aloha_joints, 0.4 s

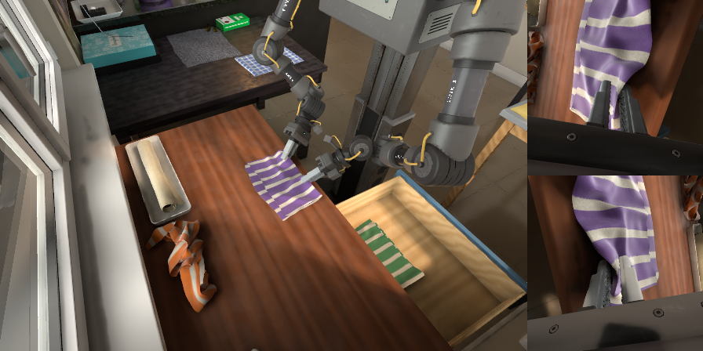R joints 29 11 -130 87 71 -52 -31, 335 -14 828, 73 33 -60, 64 -1 77, 13. L joints 23 27 -119 96 67 -42 -38, 334 114 828, 73 -29 -62, -64 1 -77, 12. Torso joints 940. Camera 783 602 1606, -32 -57 -76, -86 51 -1
[0.407, 0.472, -2.081, 1.670, 1.169, -0.726, -0.667, 0.11, 0.499, 0.196, -2.266, 1.511, 1.247, -0.903, -0.548, 0.12, 0.940]

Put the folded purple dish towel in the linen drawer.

[0.341, 0.507, -2.029, 1.749, 1.218, -0.694, -0.788, 0.11, 0.442, 0.225, -2.222, 1.588, 1.342, -0.867, -0.710, 0.12, 0.940]
